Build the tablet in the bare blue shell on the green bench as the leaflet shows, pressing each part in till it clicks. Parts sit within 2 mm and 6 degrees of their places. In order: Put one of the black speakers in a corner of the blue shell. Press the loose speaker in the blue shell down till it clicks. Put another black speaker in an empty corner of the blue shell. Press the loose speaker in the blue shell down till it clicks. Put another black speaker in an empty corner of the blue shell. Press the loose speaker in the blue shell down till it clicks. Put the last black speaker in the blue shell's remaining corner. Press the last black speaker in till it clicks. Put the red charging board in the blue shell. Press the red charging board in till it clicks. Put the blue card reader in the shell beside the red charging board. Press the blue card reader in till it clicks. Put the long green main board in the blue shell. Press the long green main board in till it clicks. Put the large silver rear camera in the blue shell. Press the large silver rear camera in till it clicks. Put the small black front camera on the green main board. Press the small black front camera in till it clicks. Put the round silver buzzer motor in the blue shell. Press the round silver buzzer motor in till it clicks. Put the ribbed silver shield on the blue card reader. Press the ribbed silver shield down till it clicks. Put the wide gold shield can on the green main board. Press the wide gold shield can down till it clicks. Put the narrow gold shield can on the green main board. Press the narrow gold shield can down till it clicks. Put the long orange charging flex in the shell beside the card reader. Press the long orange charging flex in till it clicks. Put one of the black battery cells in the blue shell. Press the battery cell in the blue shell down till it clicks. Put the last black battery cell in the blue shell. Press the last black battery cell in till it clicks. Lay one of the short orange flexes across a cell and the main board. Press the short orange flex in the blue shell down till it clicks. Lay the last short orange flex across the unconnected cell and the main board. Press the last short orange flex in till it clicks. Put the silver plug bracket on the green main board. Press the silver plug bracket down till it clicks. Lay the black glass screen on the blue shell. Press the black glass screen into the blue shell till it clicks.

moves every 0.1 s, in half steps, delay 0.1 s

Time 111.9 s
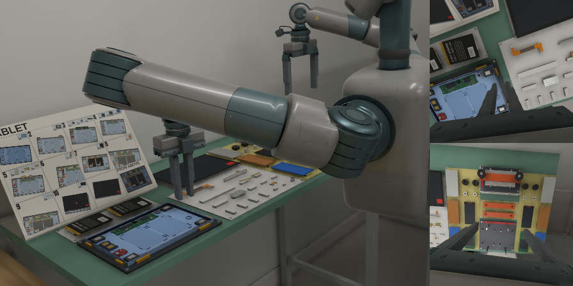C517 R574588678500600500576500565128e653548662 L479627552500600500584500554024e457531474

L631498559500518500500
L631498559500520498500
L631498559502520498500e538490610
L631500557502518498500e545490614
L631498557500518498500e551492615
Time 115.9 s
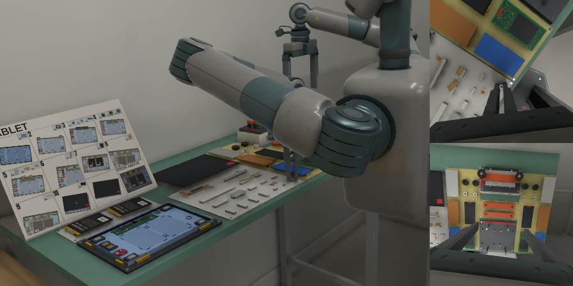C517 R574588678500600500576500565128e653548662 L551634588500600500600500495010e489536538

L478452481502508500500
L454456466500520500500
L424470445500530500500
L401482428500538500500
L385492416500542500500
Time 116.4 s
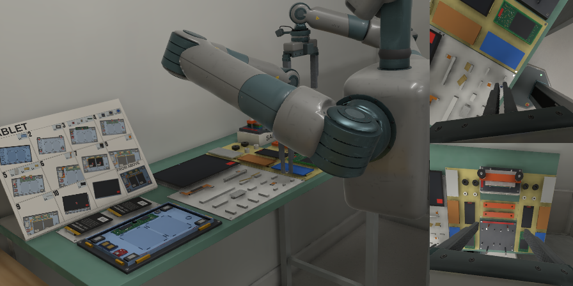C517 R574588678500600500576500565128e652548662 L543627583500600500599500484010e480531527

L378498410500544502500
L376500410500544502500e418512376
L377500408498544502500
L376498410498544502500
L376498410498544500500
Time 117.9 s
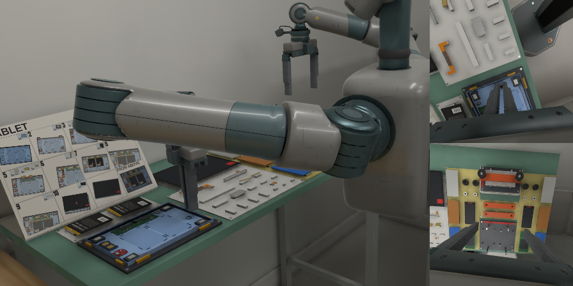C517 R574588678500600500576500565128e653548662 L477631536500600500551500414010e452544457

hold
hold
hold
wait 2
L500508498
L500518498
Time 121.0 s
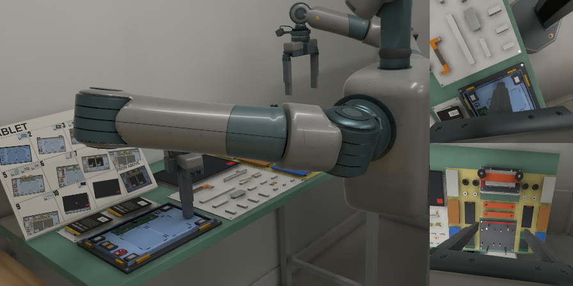C517 R574588678500600500576500565128e653548662 L476634536499600500550500413000e452547457

hold
hold
hold
L503490497e502490500
L506464499500502500540e506474501
L516450512500518500540e507468516
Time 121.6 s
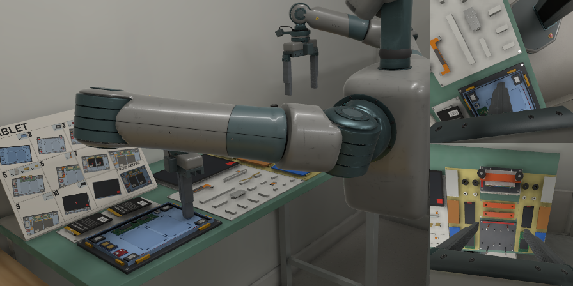C517 R574589679500600500576500565128e653548662 L476634536500600500550500413000e452546457

L529444525502534500540e507468532
L548462543500554500527e504478558
L561480560500566500500e505488583
L567494570500574500500e506498597
L572498573500576500500e509502602
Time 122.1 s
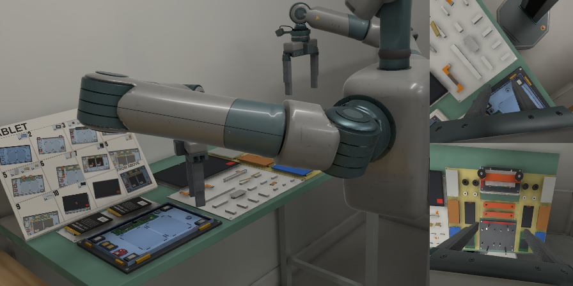C517 R574588678500600500576500565128e653548662 L485626545500600500517500401058e453541468

L574498573500578500500e512504605
L575498571500578498500e516506604
L574498573500578498500e521506603
L573500571500578498500
L568504566502576500500
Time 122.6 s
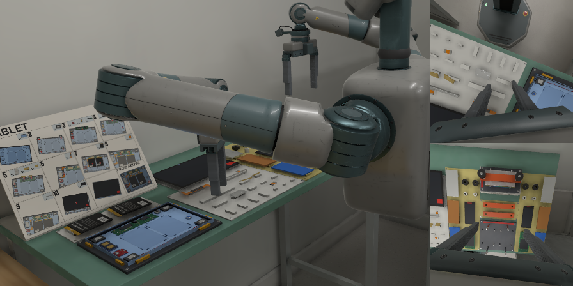C517 R574588678500600500576500565128e653548662 L500626560500600499463499407058e457542489

L557506557502572500500
L542512542502560500500
L529514527502544498500
L516512512
L507506504500512500500
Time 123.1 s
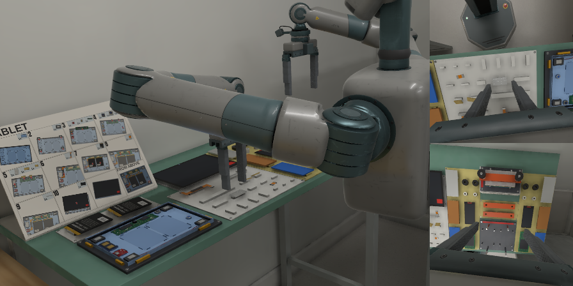C517 R574588679500600500576500565128e653548662 L508629569500600500431500428058e460545501

hold
hold
hold
hold
hold
L506510493
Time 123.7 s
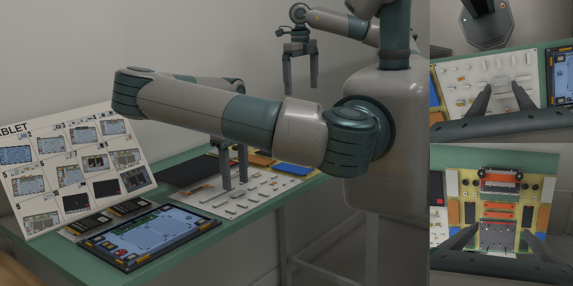C517 R574588678500600500576500565128e653548662 L508629569500600500429500429058e460545501

L510522490
L511528488
L508526491
L503518495
L500510498
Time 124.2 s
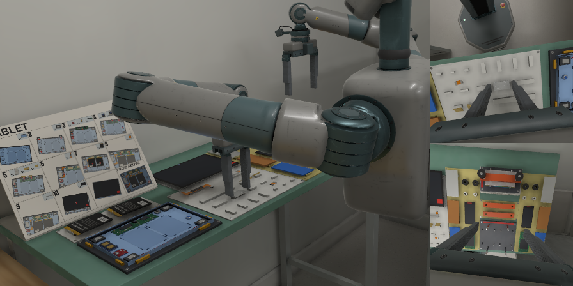C517 R574588678500600500576500565128e653548662 L510634568500600500429500429058e460548502

hold
L500502498
Le500496500
L501500496502500500476
hold
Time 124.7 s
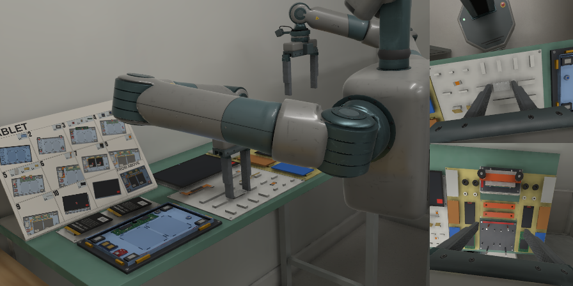C517 R574588678500600500576500565128e653548662 L510635568500600500429500429045e460548502

hold
L500498498
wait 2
L499478496
L495460493500498500500
L485450484500488498500
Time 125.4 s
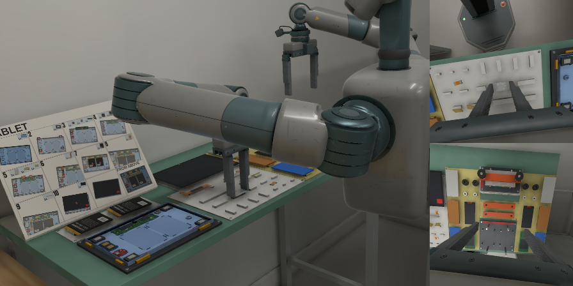C517 R574588679500600500576500565128e653548662 L509631568500600500430500429046e459547501

L469454473498476498500
L445470453498462498500e480478430
L422484436498452498500
L404494422498448498500
L396498414500446498500
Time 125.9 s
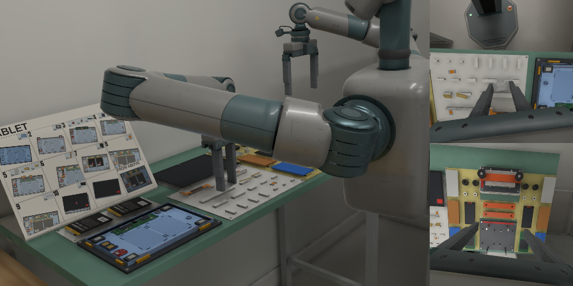C517 R574588678500600500576500565128e653548662 L498627559501600500449501414046e455543486

L392498411500444498500
L392498411500444498500e483512371
L392498411500444498500e491508373
L392498411500446498500e496510376
L390500411500446498500e501512380
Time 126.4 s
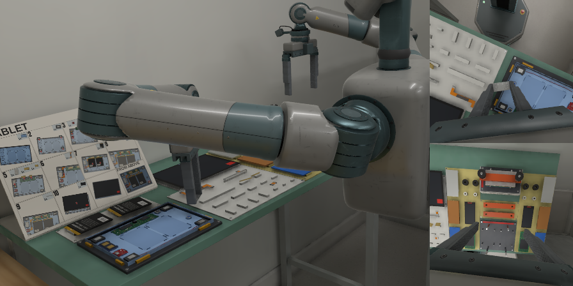C517 R574588678500600500576500565128e653548662 L476626542503600502485502401046e452545460

L391500409500444498500e506516387
L391500409500444498500e511516394
L391498409500444498500e514518399
L391498409500446498500e516518405
L392498411500446498500e518516416
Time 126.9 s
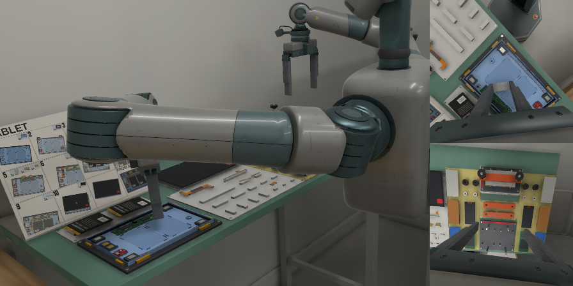C517 R574588678500600500576500565128e653548662 L454626524505600504524502403046e454549437

L396500414500444500500e518516428
L401502419502444500500e518514434
L413512428502446500500
L429522442502448500500
L450526456502458500500
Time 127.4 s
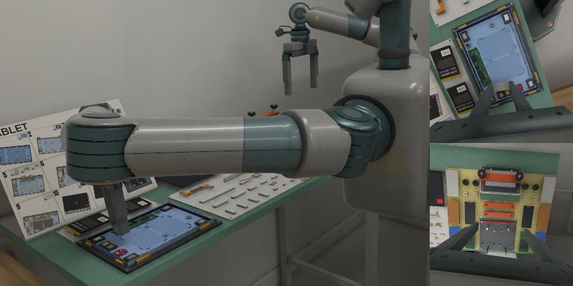C517 R574588678500600500576500565128e653548662 L435628509504600507559503419046e458552424

L467524472502468500500
L483516484
hold
hold
L500498498
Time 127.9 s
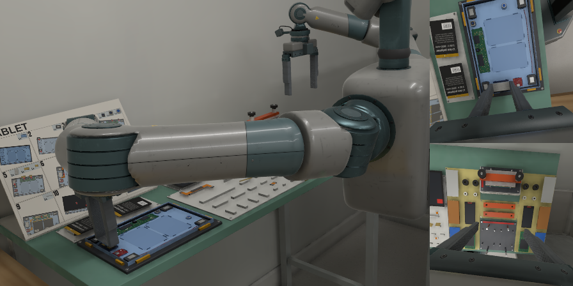C517 R574588678500600500576500565128e653548662 L430632505503600508569504428046e458554421

L500498498
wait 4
L502498500
hold
hold
L502506500
L502514500
L502516500
L500512498
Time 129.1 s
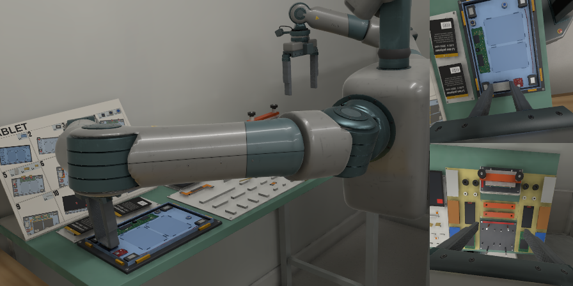C517 R574588678500600500576500565128e653548662 L430633506503600508569504428046e458555421

L500506498
L500502498500500500510
L502500498500500500506
hold
hold
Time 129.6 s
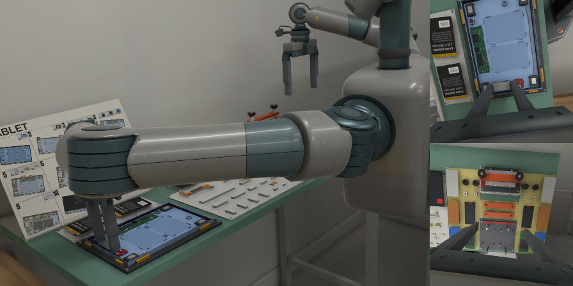C517 R574588678500600500576500565128e653548662 L430634506503600508569503428052e458555421

hold
L500498498
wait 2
L500490498491500504500
L500484498484500507460
L502484500484500507460
L502490498491500504460
L502494498496500501487
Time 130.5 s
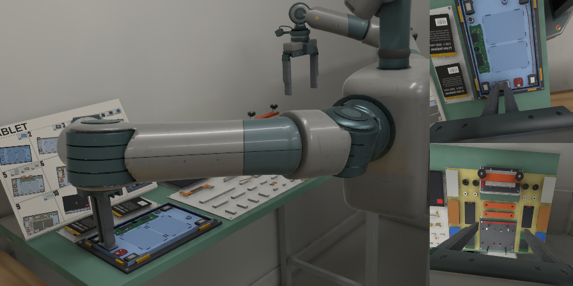C517 R574588678500600500576500565128e653548662 L430632506500600500569500428000e457553425

hold
L500498498500500500500
hold
L500504500
L502512498
L502522498
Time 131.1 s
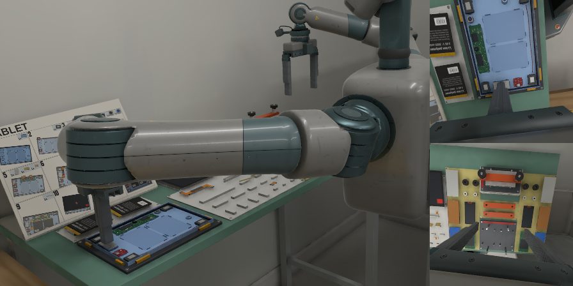C517 R574588678500600500576500565128e653548662 L430633506500600500569500428000e457553425

L502526498
L502522498
hold
hold
hold
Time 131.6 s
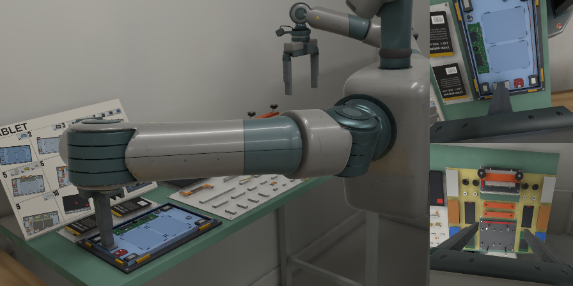C517 R574588678500600500576500565128e653548662 L430634506499600500569501428000e457554426

L502490498e501488504
L506466501500498498540
L516452512498492500540
L527448524497482503531
L548462543494474507500
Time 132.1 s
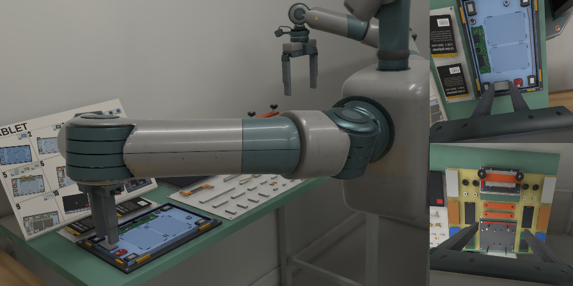C517 R574588678500600500576500565128e653548662 L432629508499600499572500431041e457550427

L565480561492466507500
L581490579490464506500
L593496592490462506500e480470612
L601498600490462506500e484466632
L605498600490460506500
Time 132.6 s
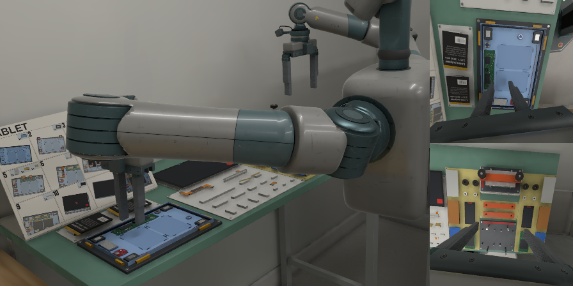C517 R574588678500600500576500565128e653548662 L447627523496600492587500450041e453544444

L605498600490460506500
L605498600489460504500
L605500600489460504500e511480656
L605500600489460502500e521482658
L605498600489460502500
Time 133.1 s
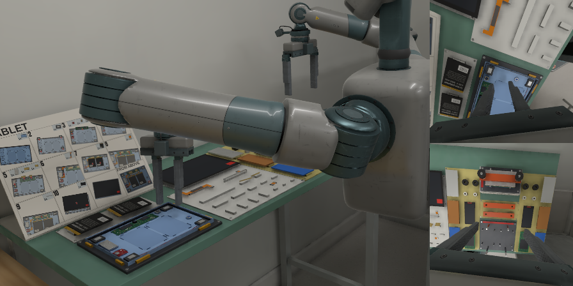C517 R574588679500600500576500565128e653548662 L468626544496598483597500476041e454539475

L605498600489462502500
L605498600489462502500
L605500602489462502500
L603500600490460500500
L603500600490460500500e565508635
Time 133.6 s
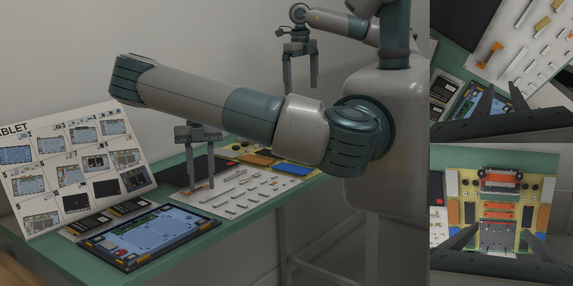C517 R574588679500600500576500565128e653548662 L491627567501596473600501506041e463539505

L605498600490462498500
L603498600490462498500
L597498592490462498500
L588500584491460496500
L573506569491462496500
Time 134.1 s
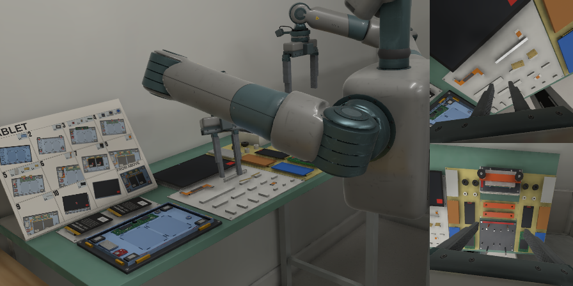C517 R574588679500600500576500565128e653548662 L509626585510594467595501530041e477541528

L560512556491464496500
L541516537493470496500
L527516524495478497500
hold
L507506504500494500500
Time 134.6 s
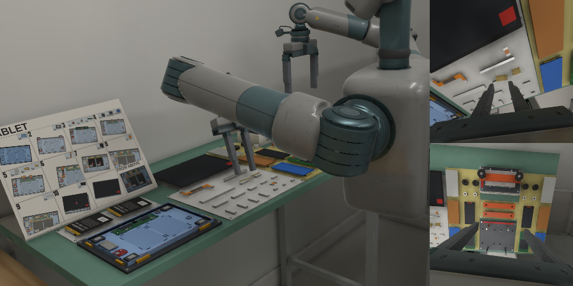C517 R574588679500600500576500565128e653548662 L517629594519592465588501548041e483547537

hold
hold
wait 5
L499498496
L499498494
hold
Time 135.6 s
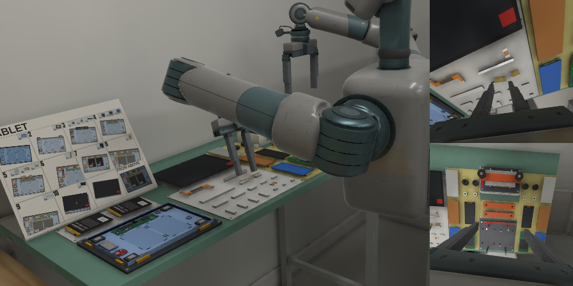C517 R574588678500600500576500565128e653548662 L518630594519592465587501549041e483547537

hold
hold
L497510503
L494522509
L494528509
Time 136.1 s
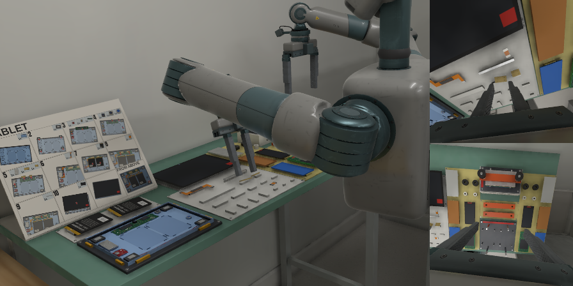C517 R574588678500600500576500565128e653548662 L517631594519592465587501549041e483548537

L497524503
L500516500
L501510496
hold
L500502498
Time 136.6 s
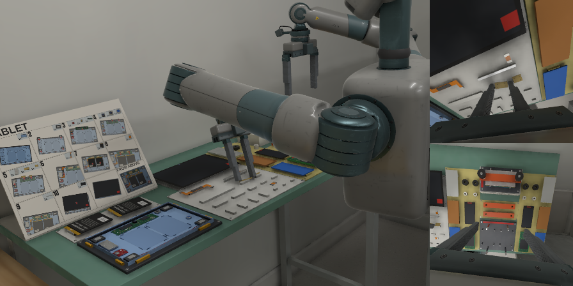C517 R574588678500600500576500565128e653548662 L517635595519592465587501549041e484551538

hold
L500500498500498500483
hold
hold
hold
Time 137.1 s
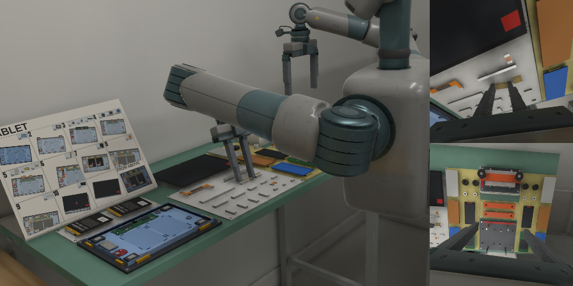C517 R574588678500600500576500565128e653548662 L517635595519592465587501550035e484551538

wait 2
L501476496
L497456493
L485446483504498501500
L468452469506496501500
L442466449509494504500
